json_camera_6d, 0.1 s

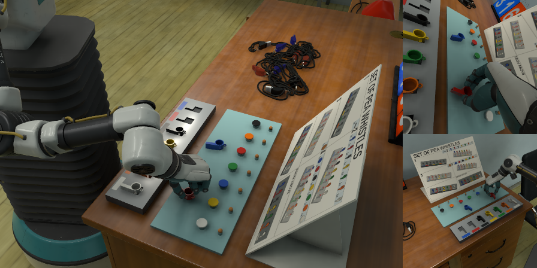R -30 130 864, 0 75 66, 81 -38 44, 17, tips 15 31 124, 24 63 126, 6 62 125, -10 40 63, -21 39 56. Camera 701, 0 -75 -66
{"arm": {"position": [-0.030, 0.130, 0.864], "rotation": [-0.582, -0.541, 0.608, 0.813, -0.382, 0.439], "gripper": 0.017, "thumb": [0.015, 0.031, 0.124], "index": [0.024, 0.063, 0.126], "middle": [0.006, 0.062, 0.125], "ring": [-0.010, 0.040, 0.063], "little": [-0.021, 0.039, 0.056]}}

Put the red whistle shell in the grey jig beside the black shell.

{"arm": {"position": [-0.030, 0.111, 0.858], "rotation": [-0.596, -0.535, 0.599, 0.803, -0.392, 0.449], "gripper": 0.002, "thumb": [0.016, 0.038, 0.122], "index": [0.023, 0.057, 0.124], "middle": [0.006, 0.058, 0.124], "ring": [-0.010, 0.040, 0.060], "little": [-0.020, 0.039, 0.054]}}
